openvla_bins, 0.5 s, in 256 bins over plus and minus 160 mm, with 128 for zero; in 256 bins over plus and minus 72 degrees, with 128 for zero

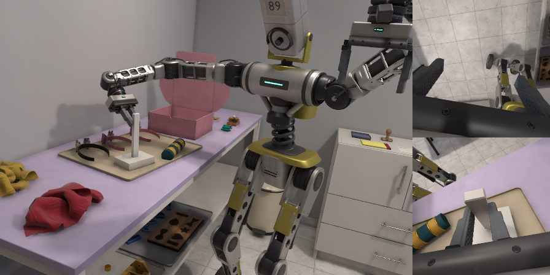R -277 -58 1243, 54 80 -27, -62 16 -76, 23. L 351 -117 698, -9 95 29, -74 -26 63, 110. Base. Camera 498, 9 -95 -29

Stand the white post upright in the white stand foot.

128 138 130 128 128 128 0 128 128 128 128 128 128 255 128 128 128
